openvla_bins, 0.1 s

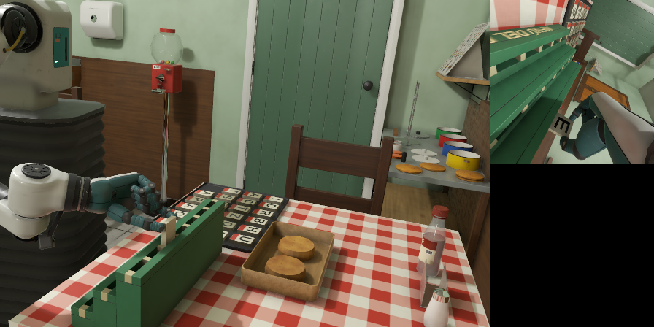R -146 102 770, 91 37 -21, 31 -23 92, 19, tips 17 23 125, 15 70 126, 6 45 63, -10 43 56, -22 42 51. Base. Camera 498, 7 -95 -29

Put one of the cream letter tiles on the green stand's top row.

127 127 128 128 128 128 44 128 124 129 128 130 129 128 128 128 128 128 128 128 128 128 128 128 128
